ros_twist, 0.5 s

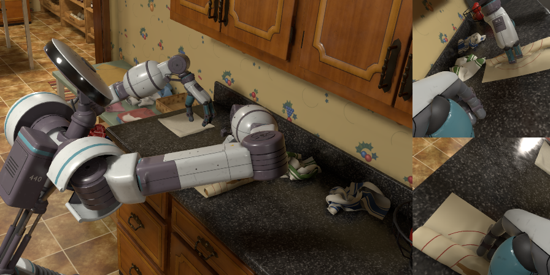R 679 -132 956, 0 -45 -89, 2 89 -45, 46, tips 21 27 153, 30 90 154, 5 95 155. L 751 192 1037, 0 0 -100, -42 91 0, 45, tips 21 -26 153, 30 -91 155, 6 -91 154. Base. Camera -399 -1274 1957, 56 68 -47, 79 -61 6

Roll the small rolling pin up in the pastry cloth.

right_twist: {linear: {x: -0.001, y: -0.020, z: 0.008}, angular: {x: 0.61, y: 0.00, z: 0.01}}
right_gripper: {position: 0.041}
right_thumb: {thumb_x: 0.000, thumb_y: -0.002, thumb_z: -0.002}
right_index: {index_x: 0.000, index_y: -0.004, index_z: 0.001}
right_middle: {middle_x: -0.001, middle_y: -0.002, middle_z: -0.002}
left_twist: {linear: {x: 0.000, y: 0.000, z: 0.000}, angular: {x: 0.00, y: 0.00, z: 0.00}}
left_gripper: {position: 0.045}
left_thumb: {thumb_x: 0.000, thumb_y: 0.000, thumb_z: 0.000}
left_index: {index_x: 0.000, index_y: 0.000, index_z: 0.000}
left_middle: {middle_x: 0.000, middle_y: 0.000, middle_z: 0.000}
cmd_vel: {linear: {x: 0.000, y: 0.000}, angular: {z: 0.000}}
